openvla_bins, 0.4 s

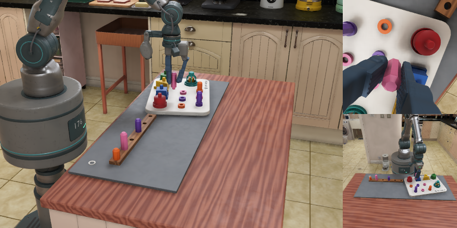R 0 -127 1520, -1 90 43, -99 -6 10, 19. Base. Camera 669, 0 -90 -44

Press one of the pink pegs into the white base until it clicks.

152 121 177 128 123 127 0 128 128 128
